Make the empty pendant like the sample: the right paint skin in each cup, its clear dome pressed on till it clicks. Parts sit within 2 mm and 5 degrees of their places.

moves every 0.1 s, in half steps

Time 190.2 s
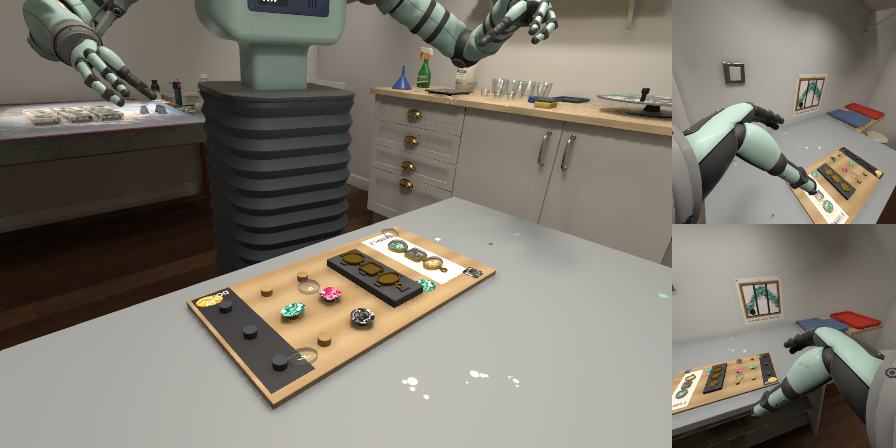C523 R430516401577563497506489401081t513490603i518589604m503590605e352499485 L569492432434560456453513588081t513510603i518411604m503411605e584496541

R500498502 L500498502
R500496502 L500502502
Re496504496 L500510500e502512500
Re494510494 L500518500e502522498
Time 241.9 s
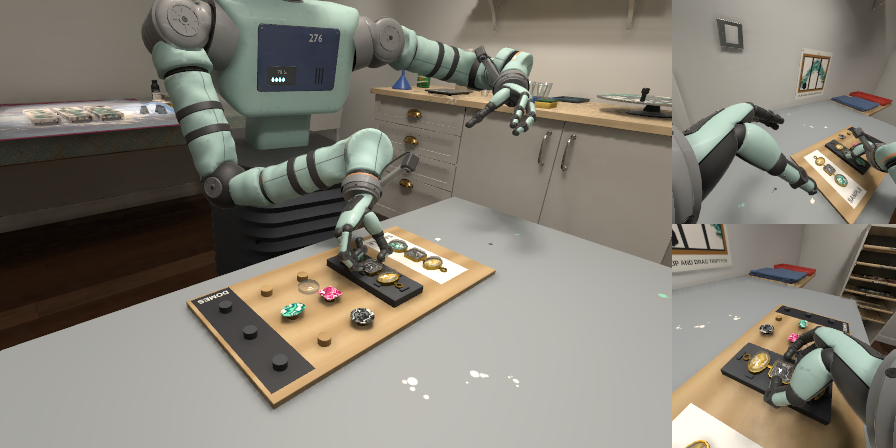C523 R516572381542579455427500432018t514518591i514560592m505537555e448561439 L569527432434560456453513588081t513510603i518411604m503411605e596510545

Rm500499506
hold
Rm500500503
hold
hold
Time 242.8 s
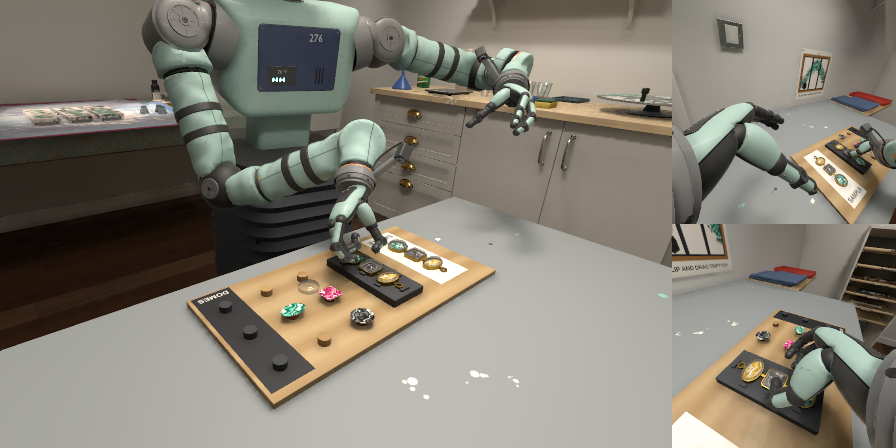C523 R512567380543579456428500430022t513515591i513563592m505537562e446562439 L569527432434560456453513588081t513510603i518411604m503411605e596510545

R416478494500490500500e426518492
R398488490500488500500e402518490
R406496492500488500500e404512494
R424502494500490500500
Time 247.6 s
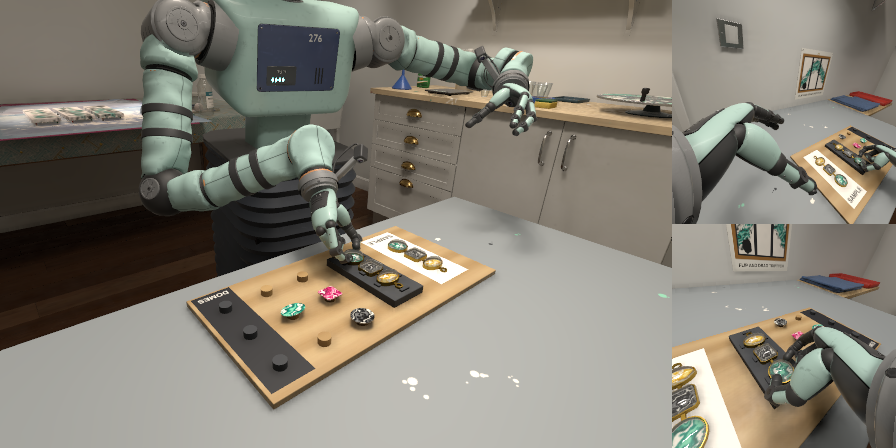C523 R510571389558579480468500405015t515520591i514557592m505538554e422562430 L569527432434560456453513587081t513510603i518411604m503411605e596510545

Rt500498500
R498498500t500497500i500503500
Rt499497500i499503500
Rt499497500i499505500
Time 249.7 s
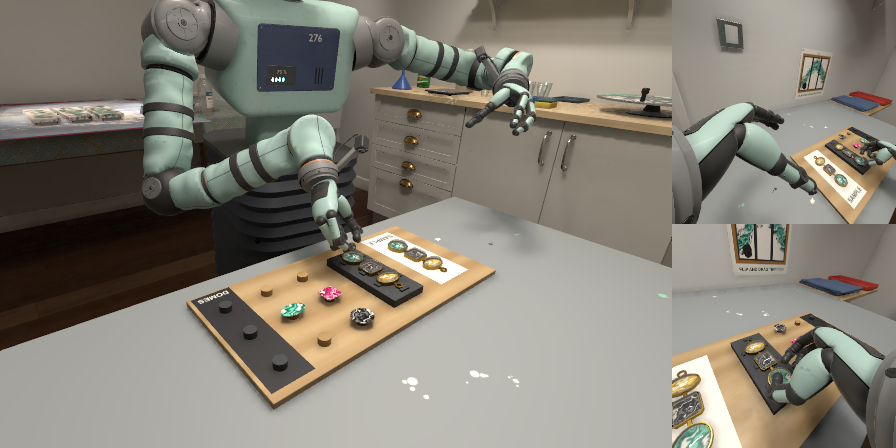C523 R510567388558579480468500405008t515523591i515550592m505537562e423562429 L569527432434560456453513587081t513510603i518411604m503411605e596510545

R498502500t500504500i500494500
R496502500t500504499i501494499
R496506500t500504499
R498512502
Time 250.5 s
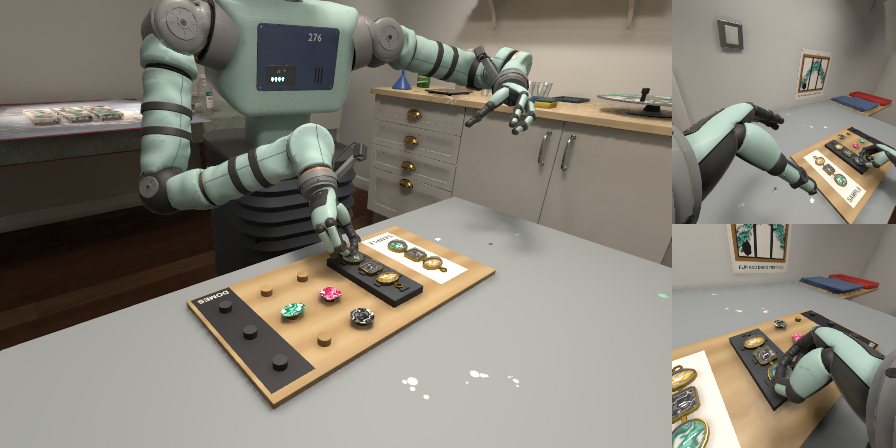C523 R509571388559578480468499405000t516531589i516542590m506537562e422562429 L569527433434560456453513587081t513510603i518411604m503411605e596510545

R500522500
R500518500
R498502500t498502502
R500486496t498503502e508498494
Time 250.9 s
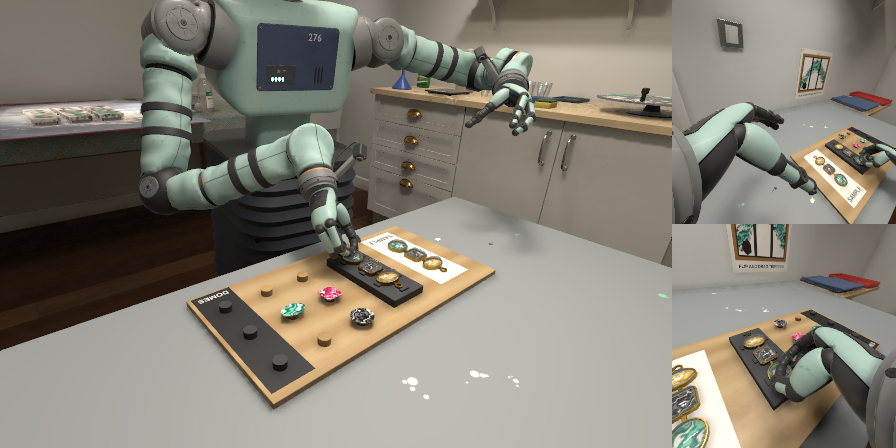C523 R509571389558579481468500405000t517533590i516542590m506537562e422562430 L569527432434560456453513587081t513510603i518411604m503411605e596510545

R512478486e518492484
R522476476t499501499i500499499e528488478
R524488470t500503497i501496497m500500499e526486476
R524500470t500504497i501495497m500500497e520486478
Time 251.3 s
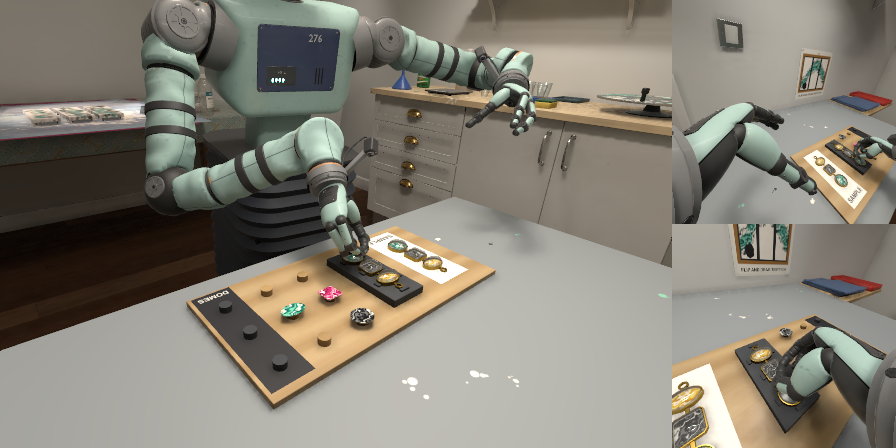C523 R514568383558579481468500405000t515533591i516543591m506537562e427560425 L569527432434560456453513587081t513510603i518411604m503411605e596510545

R514502482e512490486
Rm500500497
Rm500500497
Rt500502499i500498499
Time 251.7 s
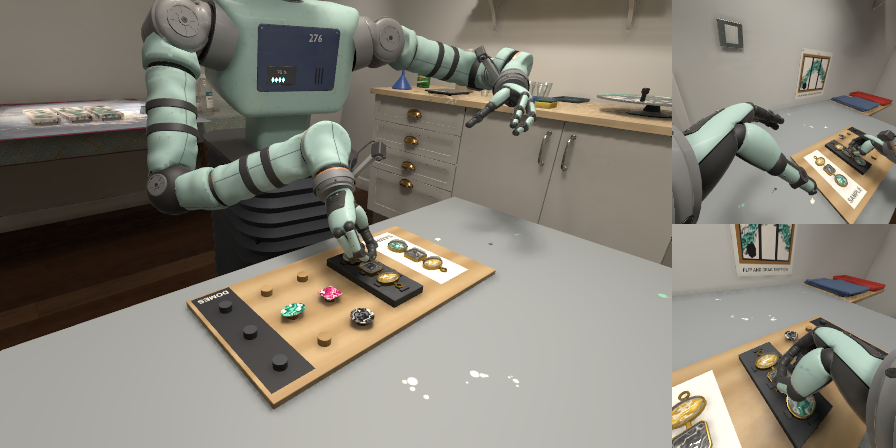C523 R516568381558579481468500405000t515534590i516542591m506537558e428559424 L569527432434560456453513587081t513510603i518411604m503411605e596510545

Rm500500498
R498504500
R498512500t500502499
R498516502
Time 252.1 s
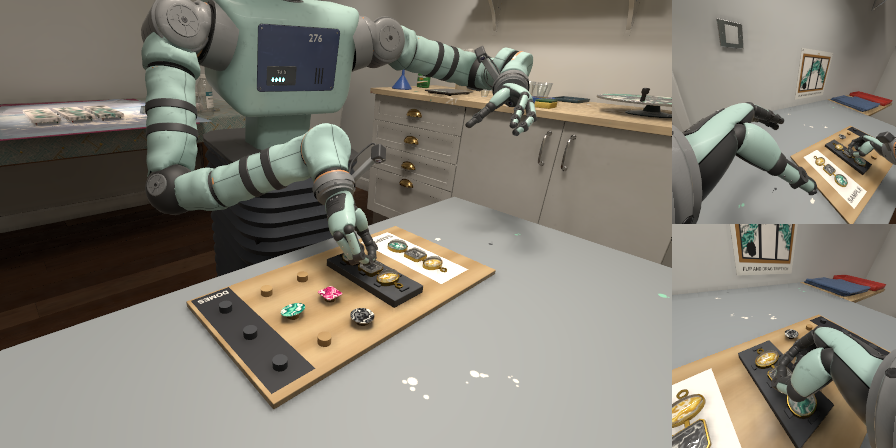C523 R516570381558579481468500405000t515534590i516542591m506537557e428559424 L569527432434560456453513587081t513510603i518411604m503411605e596510545

R496516502
R498520500t500503498i501497498
R498524500m500500499
R498524500m500501498
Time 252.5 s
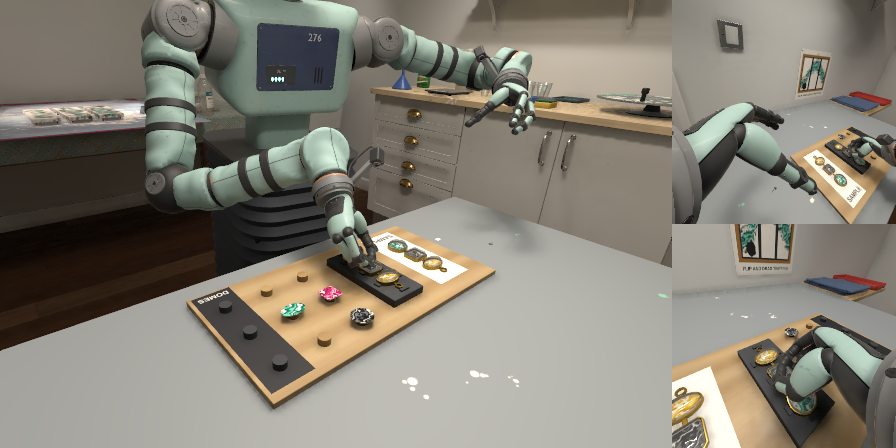C523 R516571381559578480468500405000t517534589i517542589m506537556e427559424 L569527433434560456453513587081t513510603i518411604m503411605e596510545

R500520500t498504500i500496500
R500502500
R502484498e508496494
R510476488
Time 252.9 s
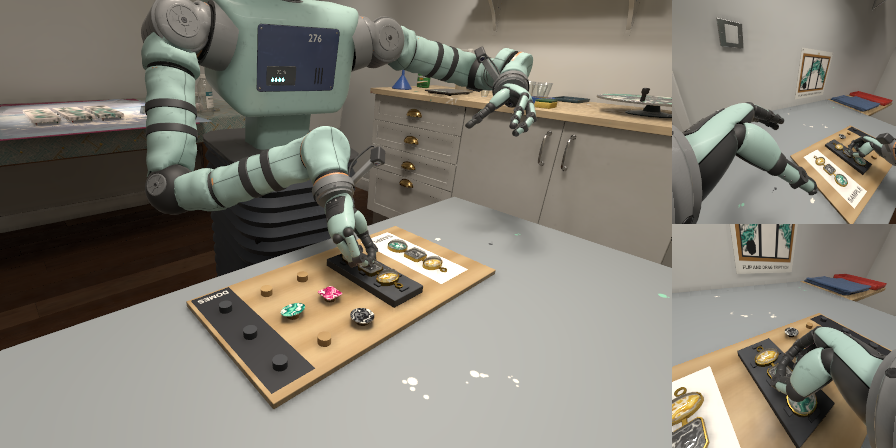C523 R516570381558579481468501405000t515534590i516542591m506538555e428559424 L569527432434560456453513588081t513510603i518411604m503411605e596510545

R518476478
R522490474m500500499
R520500476
R512502484
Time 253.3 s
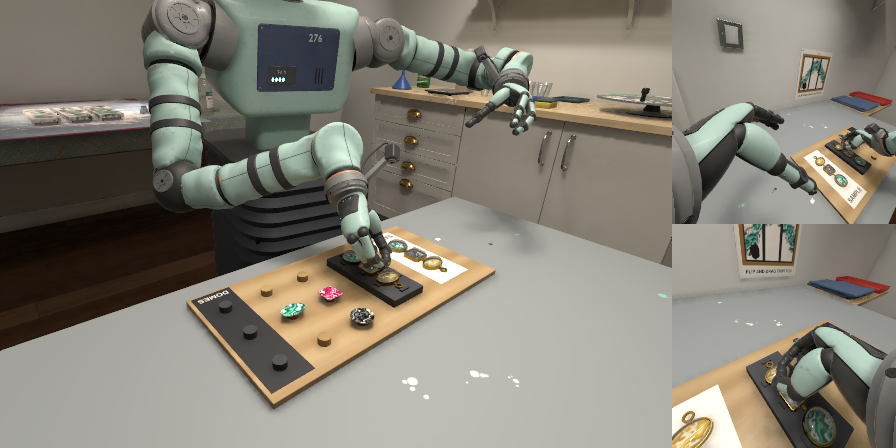C523 R521568375558579481468500405000t515534590i516542591m506538554e433556420 L569527432434560456453513587081t513510603i518411604m503411605e596510545

hold
hold
Rt500502499i500498499m500500501
Rm500499502
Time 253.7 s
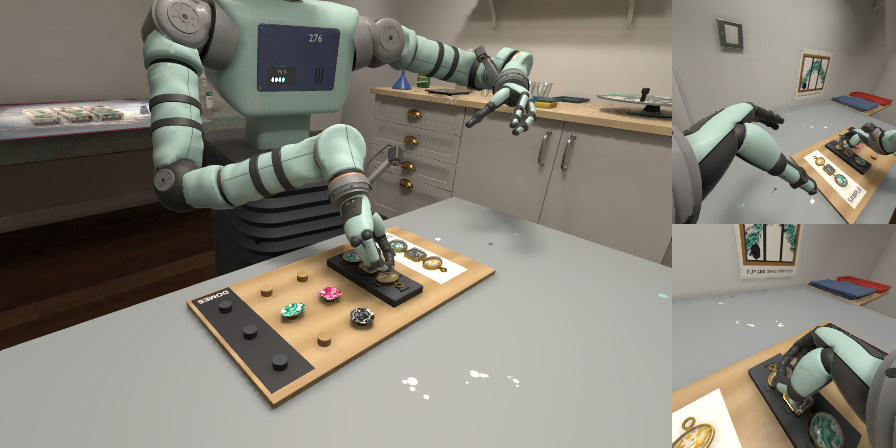C523 R522568375558579481468500405000t514533591i516542591m506538554e433556420 L569527432434560456453513587081t513510603i518411604m503411605e596510545

R498504502
R498512500m500500502
R496516500
R496516502t500502499i500499499e494498494
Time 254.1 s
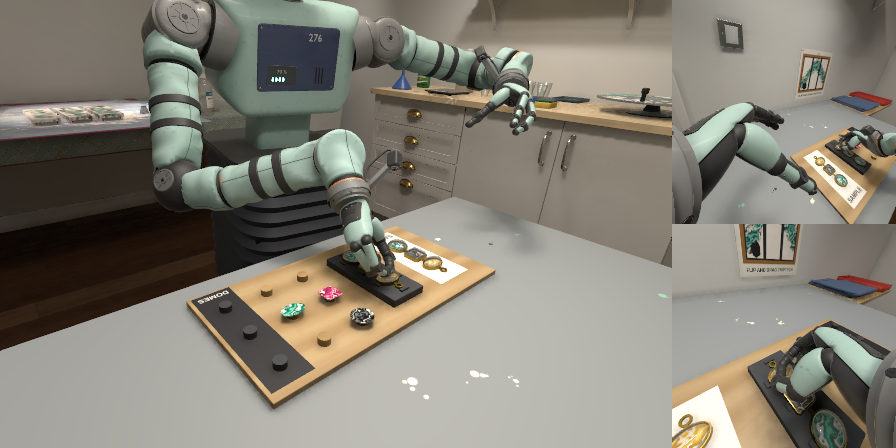C523 R522570375559579480468500405000t516533590i516542591m506537556e433556420 L569527432434560456453513587081t513510603i518411604m503411605e596510545

R498520500t500503498i501497498
R498524500m500500499
R498522500
R498518500t498504500i500496500m500500498
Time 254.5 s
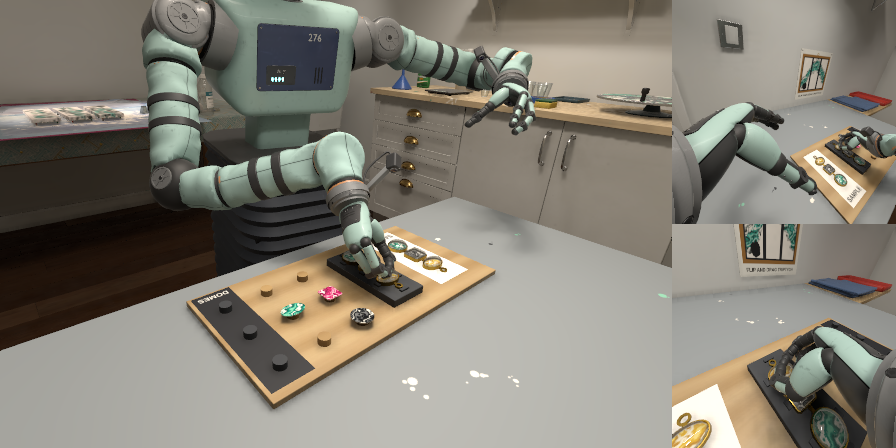C523 R522571375559578480468500405000t517533589i517542589m506537556e432556419 L569527433434560456453513587081t513510603i518411604m503411605e596510545

R498502500
R498486500
R498484500
Rt500504498
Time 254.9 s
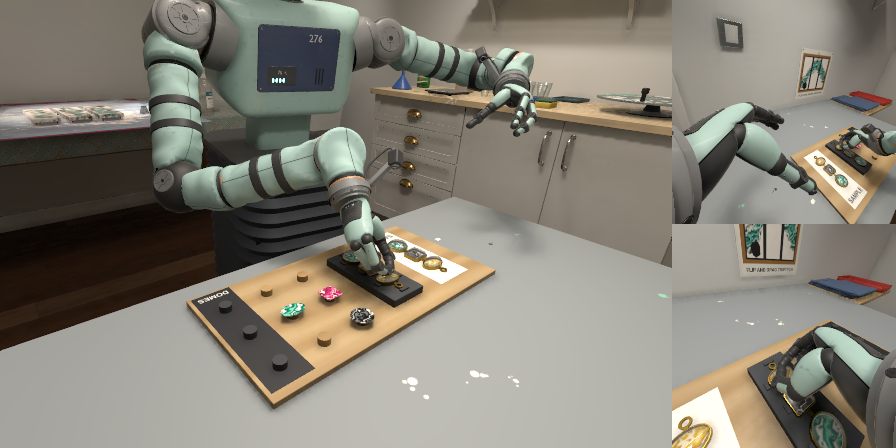C523 R522569374558579481468500405000t515533591i516542592m506537554e433556420 L569527432434560456453513588081t513510603i518411604m503411605e596510545

hold
hold
R498488500
R498478500
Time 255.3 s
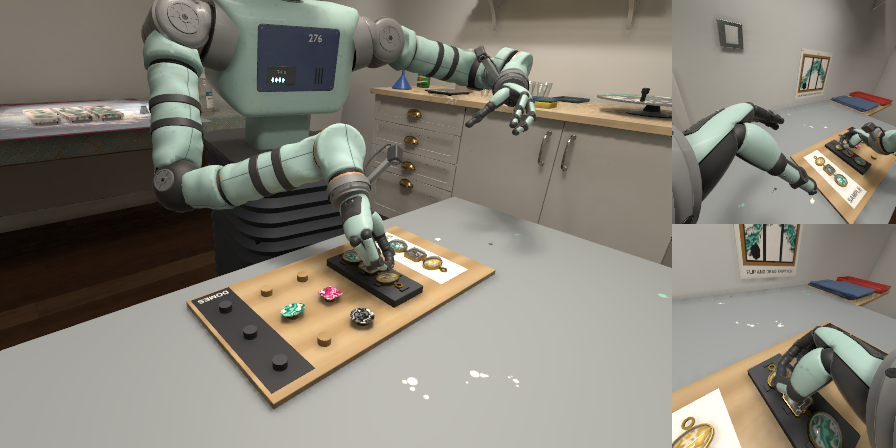C523 R522568375558579481468500405000t515533591i516542592m506537554e433556420 L569527432434560456453513587081t513510603i518411604m503411605e596510545

R494468504t500498500i500504499m500500502
R486462508500498500500t497487501i498516501m499501503e496496494
R468454516500494500500t498480501i497523500m499500505
R452446522500492500500t497481500i497521500m500500505
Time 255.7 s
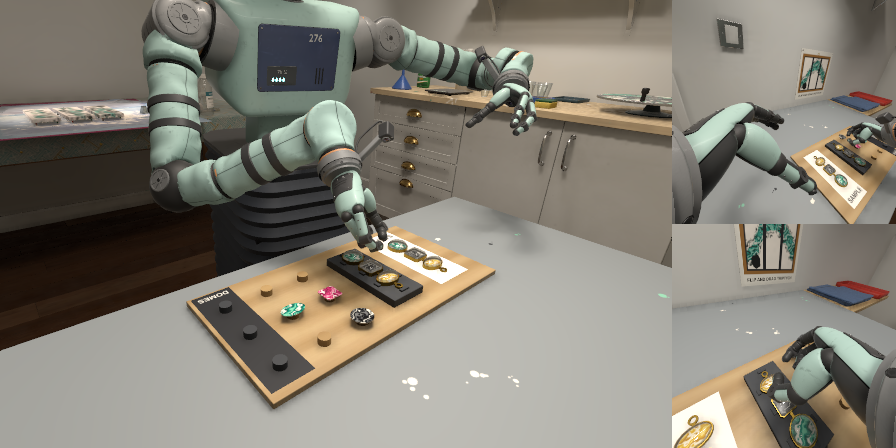C523 R517559377559579482471500404016t513520592i514559592m505537558e432556420 L569527432434560456453513588081t513510603i518411604m503411605e596510545

R444448528500490500500t499487499m500500504
R440454530500488500500t500494499m500499503e462508508
R438458532500488500500e458508508
R438462532500490500500e462508514
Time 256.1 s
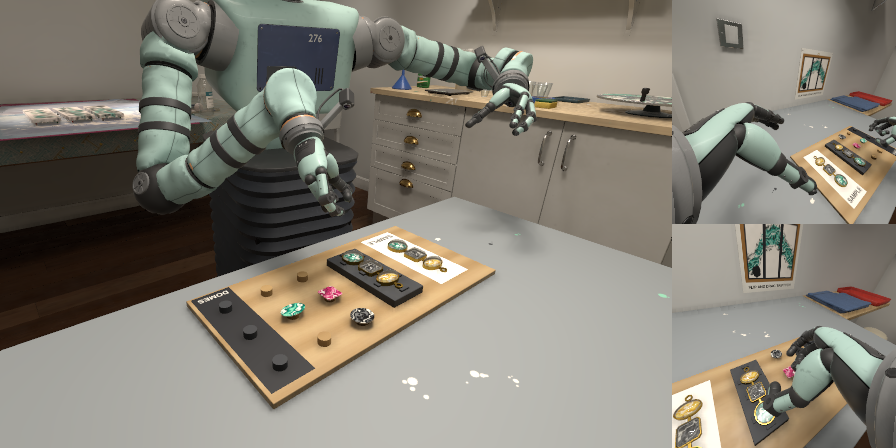C523 R504549384561579487480500402029t513511591i513567591m505536562e424558422 L569527432434560456453513588081t513510603i518411604m503411605e596510545

R446470528500492500500e468506514
R456476522500492500500
R468482516500494500500
R480488510
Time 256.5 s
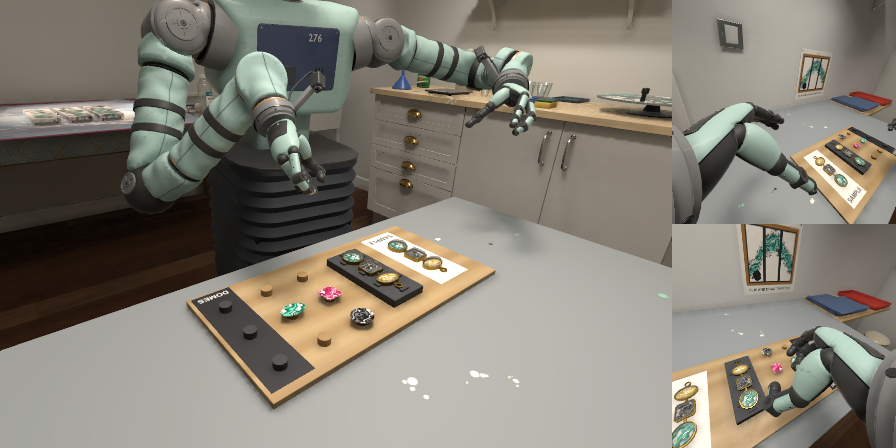C523 R496544388561578490484500401029t513511591i513568591m505536562e417560425 L569527432434560456453513588081t513510603i518411604m503411605e596510545

R488494506500498500500
R494496504
R496496502
hold
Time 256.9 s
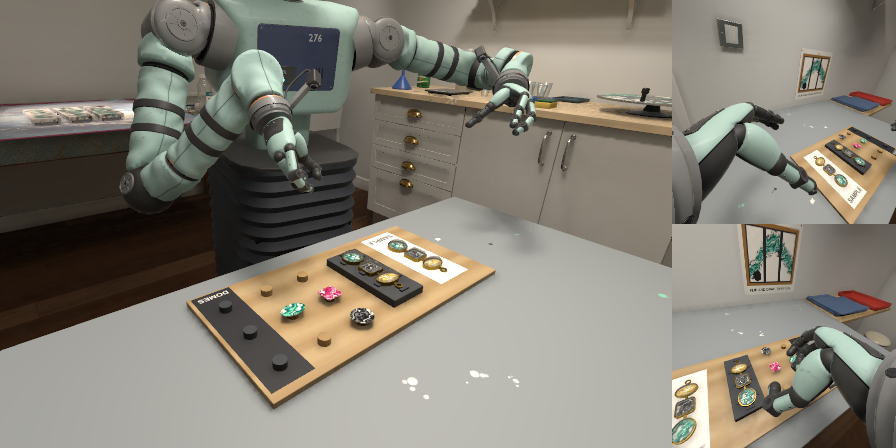C523 R495544389561579491485500401029t513511591i513568591m505536562e416560425 L569527432434560456453513588081t513510603i518411604m503411605e596510545

hold
hold
hold
hold
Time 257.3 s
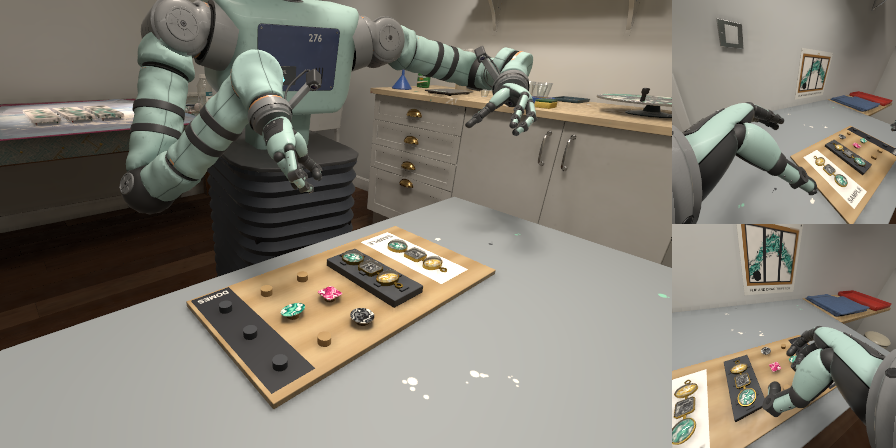C523 R495544389561579491485500401029t513511591i513568591m505536562e416560425 L569527432434560456453513587081t513510603i518411604m503411605e596510545

hold
hold
hold
hold
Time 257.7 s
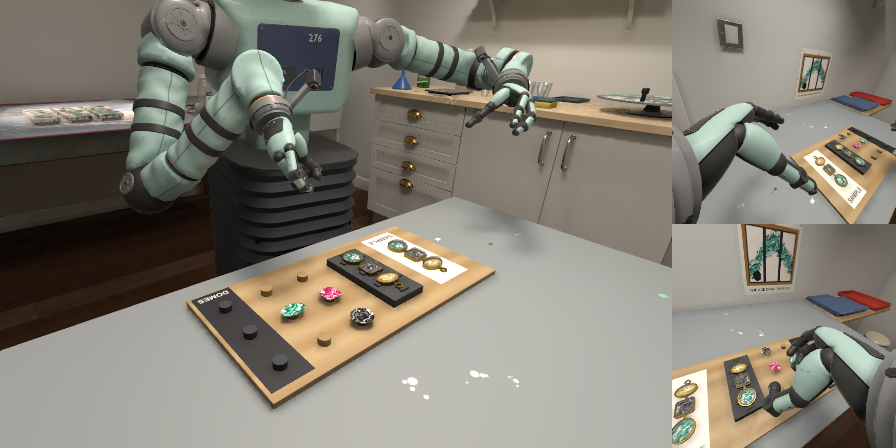C523 R495544389561579491485500401029t513511591i513568591m505536562e416560425 L569527432434560456453513587081t513510603i518411604m503411605e596510545

done
